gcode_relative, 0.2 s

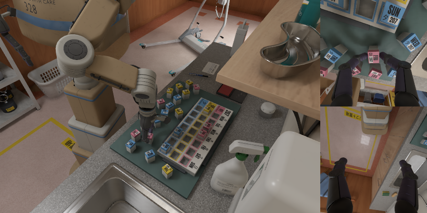R 284 -12 1274, 0 0 -100, 0 100 0, 126, tips 0 -74 146, 0 74 147. L 205 440 964, -1 0 -100, 100 9 -1, 26, tips 0 22 146, 0 -21 146. Base. Camera 671 660 1640, -67 -25 -70, -35 94 1

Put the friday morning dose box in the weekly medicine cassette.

T2 G91 G1 X-0.6 Y0.2 Z-1.9 A0.0 B0.0 C0.0 S19.2
T2 M100 (thumb) 0.0 -2.5 0.0
T2 M100 (index) 0.0 1.7 0.0
